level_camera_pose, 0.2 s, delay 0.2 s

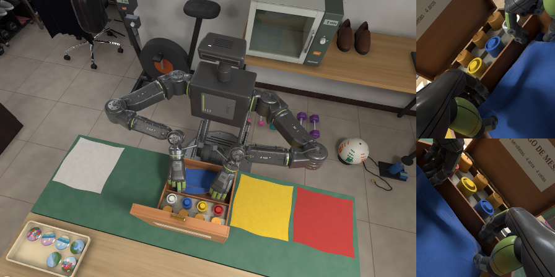R -108 1057 426, -6 97 -24, 12 -23 -97, 27, tips 15 26 125, 23 67 126, 6 68 125, -10 40 66, -22 39 59. L 54 1058 404, -3 100 -5, 56 5 82, 27, tips 15 -26 124, 21 -67 126, 4 -68 125, -12 -68 122, -28 -70 109. Base. Camera 1864, 1 84 54, 100 -1 0
R473764357494597476512477403027t500500500i500500500m500500500r500500500l500500500 L514765351497600495556505582027t500500500i500500500m500500500r500500500l500500500 B500500500

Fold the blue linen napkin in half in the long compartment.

R473761357495598479512480403026i501501500m499499500l500500499 L513761350497600495556505582026i500499500m500499500
